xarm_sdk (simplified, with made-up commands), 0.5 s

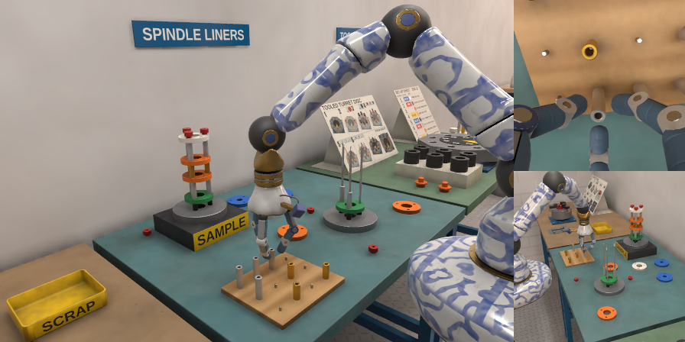R 460 238 884, -1 0 -100, 58 82 0, 26, tips 0 -21 147, 19 10 147, -18 10 147. Base. Camera -78 755 1289, 71 -64 -29, -68 -73 -4
arm.set_servo_cartesian([459.9, 237.6, 883.8, -179.8, -0.3, 144.8])
arm.set_gripper_position(158)
arm.move_thumb(0.0, -21.1, 146.9)
arm.move_index(18.6, 10.4, 147.1)
arm.move_middle(-18.5, 10.4, 146.8)
base.move(0.0, 0.0, 0.0)

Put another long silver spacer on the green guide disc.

arm.set_servo_cartesian([460.0, 236.9, 880.7, -179.9, -0.2, 144.8])
arm.set_gripper_position(148)
arm.move_thumb(0.0, -18.1, 146.9)
arm.move_index(16.1, 8.9, 147.0)
arm.move_middle(-16.0, 9.0, 146.7)
base.move(0.0, -0.1, 0.0)
